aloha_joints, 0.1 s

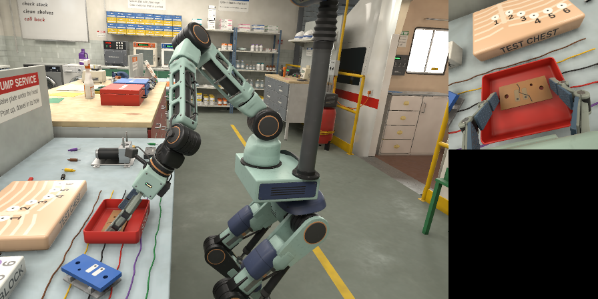R joints 4 43 56 121 -98 59 -56, 505 247 19, 61 -9 -79, -15 -99 0, 119. Torso joints 225. Base. Camera 397 1008 455, -21 -93 -31, -98 21 5
[0.065, 0.744, 0.978, 2.110, -1.707, 1.022, -0.982, 0.86, 0.225, 0.000, 0.000, 0.000]

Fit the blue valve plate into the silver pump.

[0.076, 0.722, 0.992, 2.110, -1.682, 1.017, -1.003, 0.92, 0.225, 0.000, 0.000, 0.000]
